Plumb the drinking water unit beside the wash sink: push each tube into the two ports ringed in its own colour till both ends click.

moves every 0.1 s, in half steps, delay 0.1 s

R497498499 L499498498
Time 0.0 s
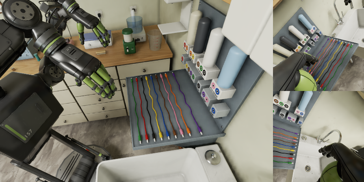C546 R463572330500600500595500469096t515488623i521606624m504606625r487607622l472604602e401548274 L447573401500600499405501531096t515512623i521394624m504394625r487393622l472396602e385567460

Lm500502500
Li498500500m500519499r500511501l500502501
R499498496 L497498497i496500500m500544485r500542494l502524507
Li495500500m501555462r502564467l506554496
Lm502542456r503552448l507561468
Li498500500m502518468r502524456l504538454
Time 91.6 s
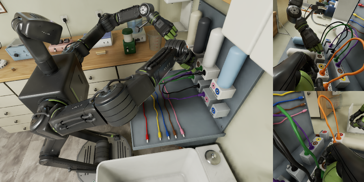C546 R556611388571570493489522597007t517531606i518563607m506543570r490541563l479540557e480570309 L540600434565576494484521596006t518469606i518438608m506456574r490459566l479461560e442587493

R467474498i500499500m500500504r500500502l500500502 L437502493503488501500
R448480488501502502500t500501500r500500502e478470476 L419502491503478503500
R429490478503508501500e466458464 L408502491504470505500
R416502462503518501500l501499501e452450454 L415502492504470505500
R412512446503526501500e442446456 L431504495502470506500
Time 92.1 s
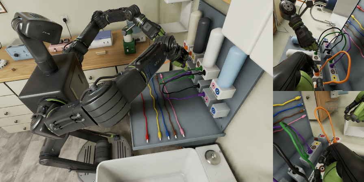C546 R543607385570570490493521598007t518531606i518563607m506543574r490541566l478540559e471560301 L521601433563577508466518592006t518469606i518438608m506456574r490459566l479461560e427583500

R416520441504532500500 L447508497503472507500
R420524439505536502500e447462465 L459510499502474506500
R426526439505540502500e464484463 L462524502502472506500
R436524441505540502500e483506462 L462544502504470505500
R446524446505538502500e489506472 L464564501504466505500
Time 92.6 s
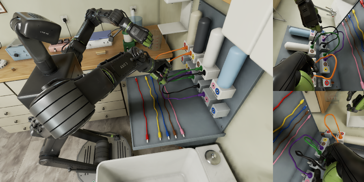C546 R522613368564571471524517596006t518532606i518563607m506543574r490541566l479539560e459553290 L507606434554580525442514580006t518469606i518438608m506456574r490459566l479461560e423581501

R456526449504538500500e489498487 L468580502505464507500
R470530456503538501500e494494500 L473588502503464507500
R482534460503538501500e502496510 L479586502502464506500
R492544464504538500500e513502516 L489574500504464505500
R499552464504538500500e531520514 L499560498504468505500
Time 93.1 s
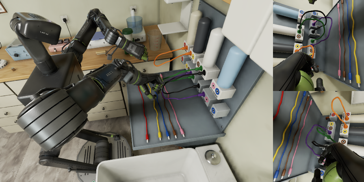C546 R513622355551572454556513582006t518532606i518563607m506543574r490541566l479539560e459553289 L500628435538582544418507557006t518469606i518438608m506456574r490459566l479461560e432581497

R505560464503538501500e545536510 L506552498504470505500
R509562464504538500500e544538515 L511548500504470505500
R510566466504538500500e546548512 L514546503504470505500
R514564469504538500500e546552512 L517542504504470505500
R516566470504538500500e544554515 L522544506502470506500
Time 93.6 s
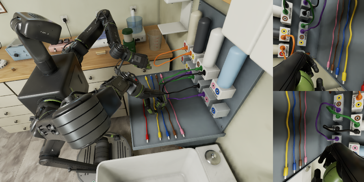C546 R515639346531575442581511557006t518532606i518563607m506543574r490541566l479539560e471564292 L502643436519581555405501532006t518469606i518438608m506456574r490459566l479461560e448582487

R521564470504538499500e544560513 L527542509502470506500
R528558474504538499500e539560512 L534544510504468505500
R537550479504536500500e531546520 L543542511504468505500
R547540488503532501500 L554536511504470505500
R555528498502528499500 L559528509503474503500
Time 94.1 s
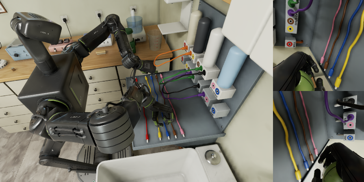C546 R523656339509578438596509526006t518532606i518563607m506543574r490541566l479539560e480578297 L511655439497580560400494502006t518469606i518438608m506456574r490459566l479461560e460587476

R552516507502520499500 L556520506503482501500
R545508510502512499500 L547512505501488502500
R531502507501508497500 L534504504500492500500e515506477
R517498506 L522500500
hold
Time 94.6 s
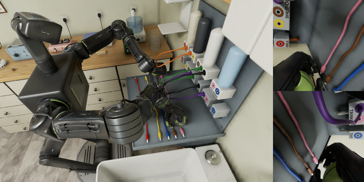C546 R535660341500578438599508511006t518532606i518563607m506543574r490541566l479539560e484583304 L524660441487579560401493488006t518469606i518438608m506456574r490459566l479461560e466591469

R500498500 L502498499500500500500
hold
L498498501
hold
hold
R498496501 L498496501
